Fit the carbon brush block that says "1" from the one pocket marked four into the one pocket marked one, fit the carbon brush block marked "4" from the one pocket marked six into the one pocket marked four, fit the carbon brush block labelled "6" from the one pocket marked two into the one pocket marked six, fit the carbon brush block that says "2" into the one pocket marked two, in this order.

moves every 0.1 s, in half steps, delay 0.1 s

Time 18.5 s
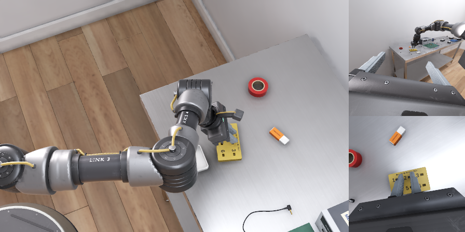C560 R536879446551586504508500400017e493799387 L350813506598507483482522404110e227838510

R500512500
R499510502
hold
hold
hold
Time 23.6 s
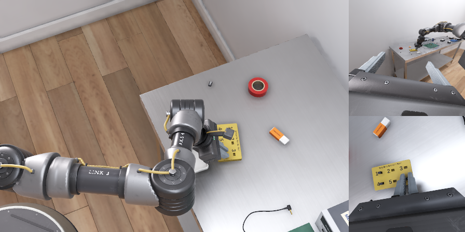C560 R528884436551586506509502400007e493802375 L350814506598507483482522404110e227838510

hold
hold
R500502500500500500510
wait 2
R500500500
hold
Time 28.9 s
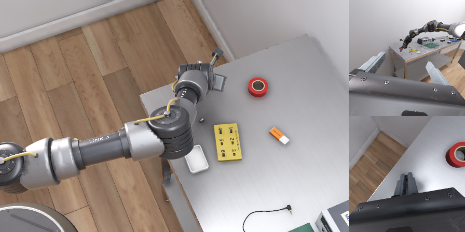C560 R519882499515584552596500473007e492799407 L350814506598507483482522404110e227838510

R504472441502450501500
R505482430500442503500
R506492425499438502500e504508460
R504498428500436500500e505512471
R502502430500438500500e499510492
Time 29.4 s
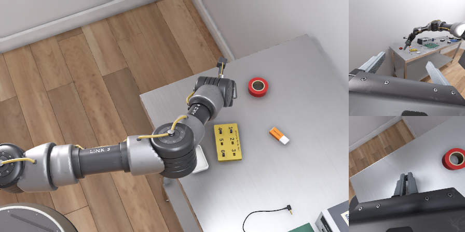C560 R520878483489584553598500520007e493799395 L350813506598507483482522404110e227838509

R502502427500438500500e498502506
R502502427499438502500
R502504430499438502500
R503506436500442500500
R503508451500456500500
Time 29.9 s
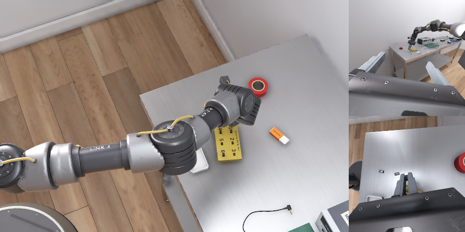C560 R521879465464583541575500566007e493798401 L350813506598507483482522404110e227838510

R502510466498470499500
R501516483498484499500
R499520492
R498516499
R500508500500500500500
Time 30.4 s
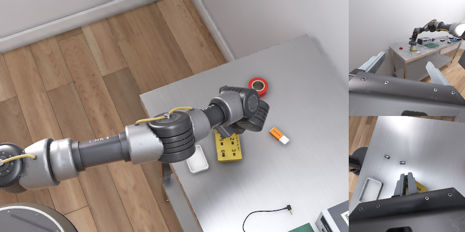C560 R521882461458584535565500576007e492800406 L350814506598507483482522404110e227838510

hold
hold
hold
R500502500
R500504500
R500506500
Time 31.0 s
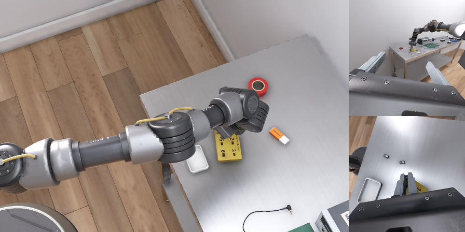C560 R521883461458584535565500576007e492800406 L350814506598507483482522404110e227838510

R499504502
R499504502
hold
R500500500
hold
hold
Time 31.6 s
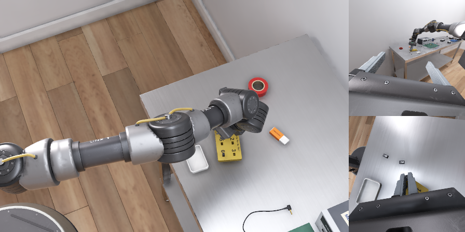C560 R521884461458584535565500576007e492801406 L350814506598507483482522404110e227838510

hold
hold
hold
R500500500500500500510
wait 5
R500498500495500496500
R499496502490500490500
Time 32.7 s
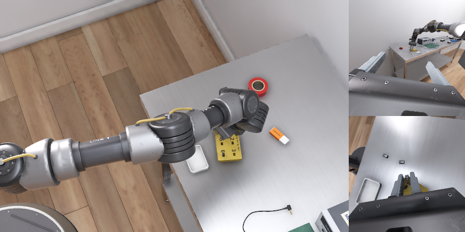C560 R521884461458584535565500576017e492800406 L350814506598507483482522404110e227838510

R497498503482500478500
R496500502472500467500e496470505
R496502502465500461500
R496502502463500457500e493484525
R497504503461500456500
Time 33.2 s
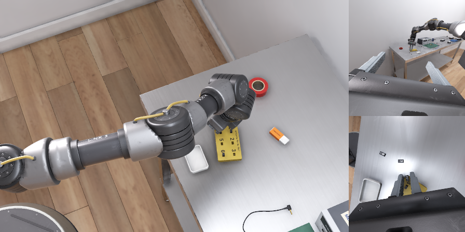C560 R521884461480597517565500576017e491794409 L350813506598507483482522404110e227838510

R496504502460500455500
R497504503460500455500
R499504502461500456500
R499504502463500457500
R497506500464500458500
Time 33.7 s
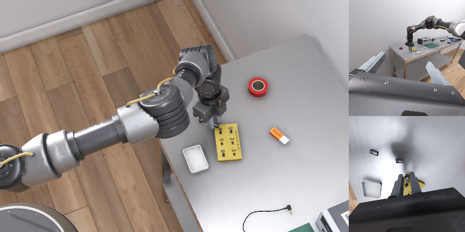C560 R520885462518597485565500576017e485791424 L350814506598507483482522404110e227838510

R497504500471498466500
R498504499480500477500
R501500498489500488500
hold
hold
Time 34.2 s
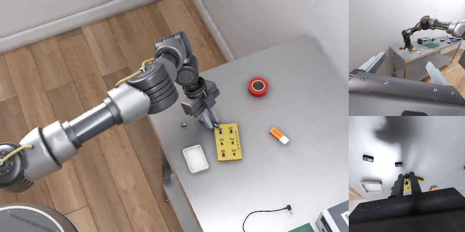C560 R520886462538587468565500576017e480793435 L350814506598507483482522404110e227838510

hold
R499500502
hold
hold
R500500500501500498482
hold
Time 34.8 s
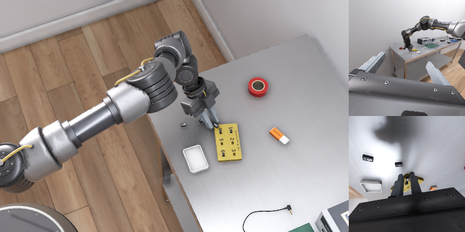C560 R520886462538587468565501576017e480793436 L350814506598507483482522404110e227838510

R500500500500500500500
hold
hold
hold
hold
hold
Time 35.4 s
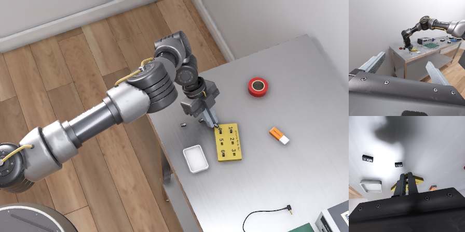C560 R520886462538587468565500576007e480793436 L350814506598507483482522404110e227838510

R500488500
R500476500500502500500
R501472498505508504500
R504478495508518509500
R508478491516532515500
R510476490523544519500
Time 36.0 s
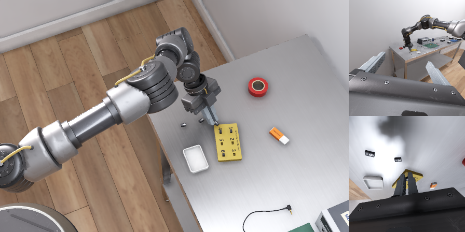C560 R520881462532589468571500571007e481790433 L350813506598507483482522404110e227838510

R511480486529552521500
R511488486531554519500
R511496486532554515500
R512500489534552512500
R511500486535554510500
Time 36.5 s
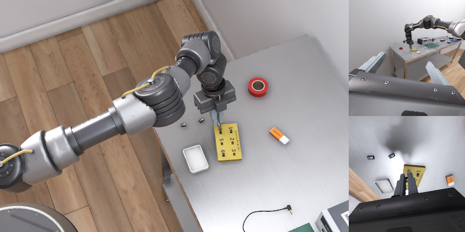C560 R523878459506598483594500534007e487791420 L350814506598507483482522404110e227838510

R511500486536554506500
R511500486536554503500
R511500486536552500500
R513498487537552496500
R512498489536552493500
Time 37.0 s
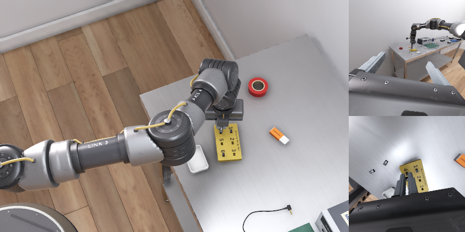C560 R526878455502599513599500488007e493796394 L350814506598507483482522404110e227838510

R510500488534554489500
R511500486534554486500
R510500488534554484500
R510498488531552481500
R510500488528554479500
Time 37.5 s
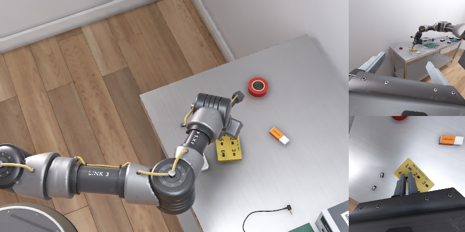C560 R529878452524590535584499445007e492803370 L350813506598507483482522404110e227838510

R513500487527554476500
R513500487524554473500
R510500488521552471500
R512500489518552468500
R511502486516554467500
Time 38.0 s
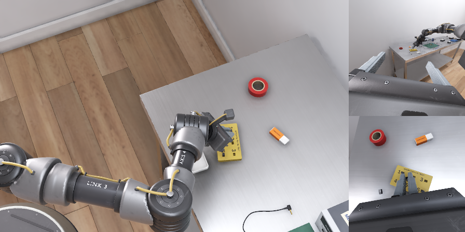C560 R532877449558574534551500414007e491806366 L350813506598507483482522404110e227838510

R513502487512554466500e518490596
R512502489508550468500e518492627
R511498493504542473500e510502634
R507500495502530478500
R505508497500518487500
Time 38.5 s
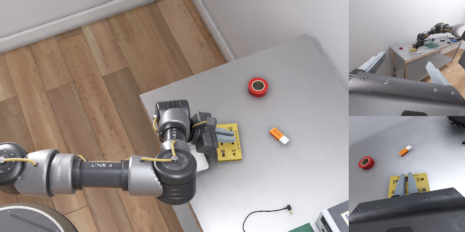C560 R534878447584553512513501401007e494806391 L350814506598507483482522404110e227838510

R504514495
R503514497
hold
hold
hold
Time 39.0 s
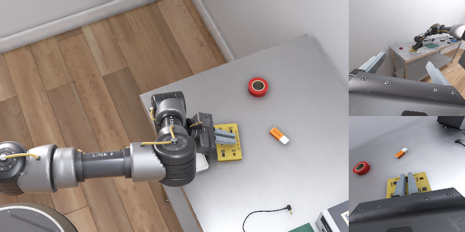C560 R535880446586550507508500400007e493808395 L350813506598507483482522404110e227838510

hold
hold
hold
R500502500503500500500
hold
R498504499503498500500
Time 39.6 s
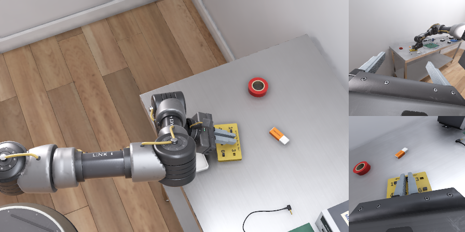C560 R535880446587550508508501400007e493808395 L350814506598507483482522404110e227838510

R498504499
R498504499
R500504500
R500504500
R500506500
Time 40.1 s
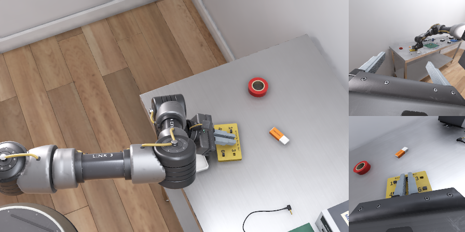C560 R535881446586549509509502400007e493808394 L350814506598507483482522404110e227838510

R500506500
R500506500
R500506500
R500506500
hold
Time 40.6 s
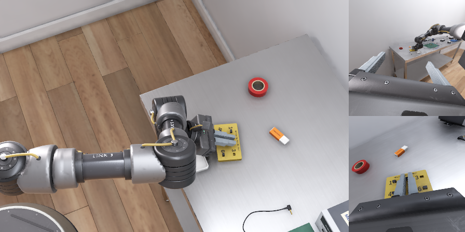C560 R535883446586549509509502400007e493809394 L350814506598507483482522404110e227838510

hold
hold
R498502499502500501510
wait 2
R500502500
hold
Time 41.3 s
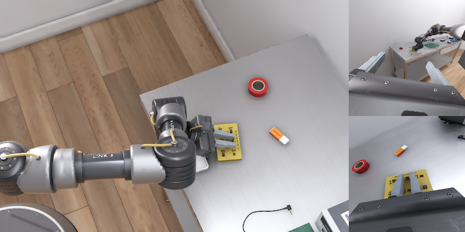C560 R535883446586550509509502400017e493809394 L350814506598507483482522404110e227838510

hold
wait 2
R500494500500500500518
R500484500
R503462503499500507500
R509440505497500516500
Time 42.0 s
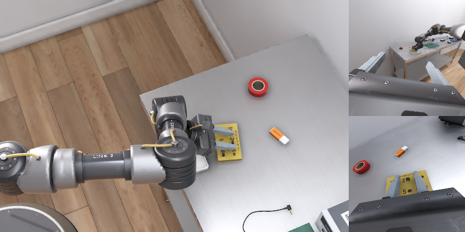C560 R535880446586551509509502400035e493808393 L350814506598507483482522404110e227838510

R517416508496500527500
R521406509494500533500
R518418509495500532500e496456479
R512442507497500523500e496460492
R506470505498500512500
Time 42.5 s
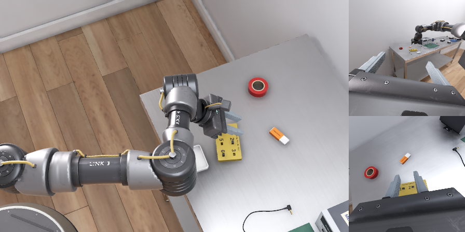C560 R539861448571570507509501400035e493798386 L350814506598507483482522404110e227838510

hold
hold
hold
hold
hold
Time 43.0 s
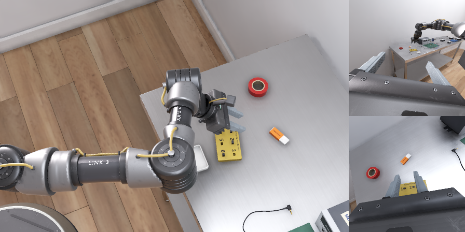C560 R539860449570571507509500400035e493797386 L350814506598507483482522404110e227838510

hold
hold
hold
hold
hold
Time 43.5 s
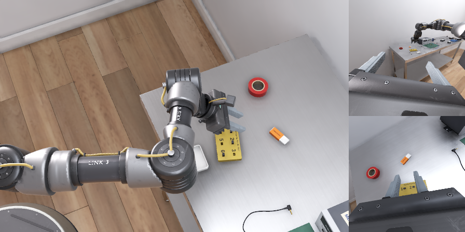C560 R539860449570571507509500400035e493797386 L350814506598507483482522404110e227838510

done
